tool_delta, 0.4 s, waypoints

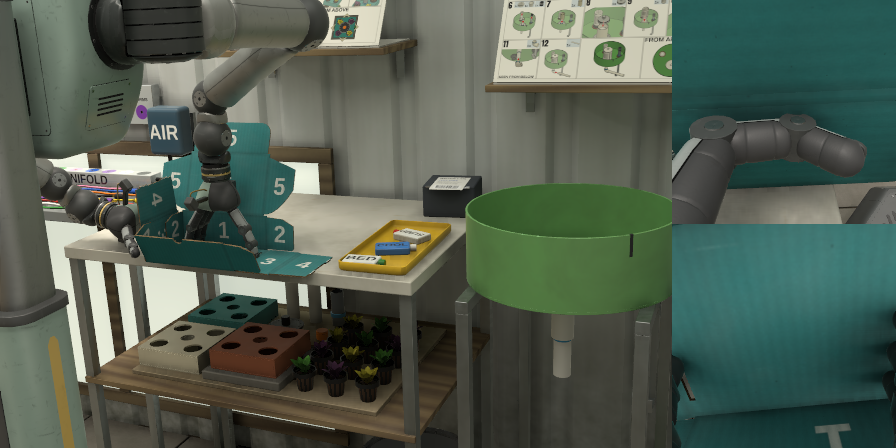R -266 534 1732, 0 100 1, -89 -1 46, 126, tips 0 -76 144, 23 74 146, 0 74 147, -23 74 146. L -387 516 1778, 88 21 -43, -46 11 -88, 126, tips 0 99 130, 23 22 100, 0 -72 145, -23 -66 146. Base. Camera 1371, -2 28 96, 100 6 0

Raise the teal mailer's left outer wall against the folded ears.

R502500510501500500491t500505503i500499500m500500500r500500500 L502510508511503497500t500500500i500499499m500509503r500505501 B500500500
